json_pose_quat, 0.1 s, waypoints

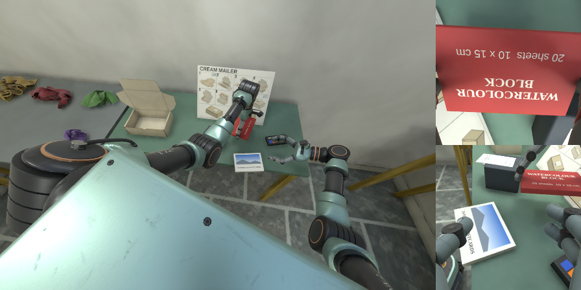R 543 -37 124, -9 94 -34, 98 14 12, 79, tips 0 -48 146, 12 48 146, -12 48 147. L 629 147 94, 5 -3 -100, -100 -5 -5, 126, tips 0 82 141, 12 -81 143, -12 -81 143. Base. Head 28 58. Camera 116 30 713, 46 25 -85, 47 -88 0
{"right": {"position": [0.543, -0.037, 0.124], "rotation": [0.398, -0.511, -0.640, -0.413], "gripper": 0.079, "thumb": [0.000, -0.048, 0.146], "index": [0.012, 0.048, 0.146], "middle": [-0.012, 0.048, 0.147]}, "left": {"position": [0.629, 0.147, 0.094], "rotation": [0.006, -0.724, 0.690, -0.031], "gripper": 0.126, "thumb": [0.000, 0.082, 0.141], "index": [0.012, -0.081, 0.143], "middle": [-0.012, -0.081, 0.143]}, "base": [0.000, 0.000, 0.000], "head": [0.487, 1.014]}

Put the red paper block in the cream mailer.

{"right": {"position": [0.544, -0.036, 0.124], "rotation": [0.400, -0.509, -0.639, -0.415], "middle": [-0.012, 0.047, 0.146]}, "left": {"position": [0.631, 0.178, 0.106], "rotation": [0.011, -0.723, 0.689, -0.047], "thumb": [0.000, 0.068, 0.147], "index": [0.012, -0.068, 0.148], "middle": [-0.012, -0.068, 0.148]}, "head": [0.482, 1.014]}
